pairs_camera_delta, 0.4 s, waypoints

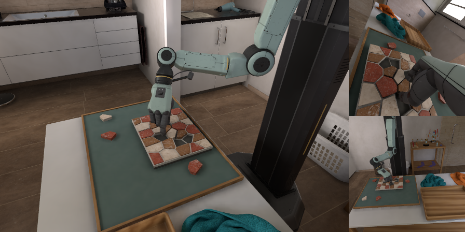R -36 43 836, 0 83 56, -21 55 -81, 24, tips 19 26 148, 20 85 150, 8 53 76, -14 51 68. Base. Camera 554, -1 -82 -57

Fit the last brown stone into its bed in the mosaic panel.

position x=+0 y=+0 z=+0 rotation rx=+0.2 ry=+0.6 rz=-0.1 grip=+1 thumb thumb_x=+0 thumb_y=-1 thumb_z=+0 index index_x=+0 index_y=+1 index_z=+0 middle middle_x=+0 middle_y=-1 middle_z=+1 ring ring_x=+0 ring_y=+0 ring_z=+0 | base forward=+1 left=+0 turn_left=+0.0
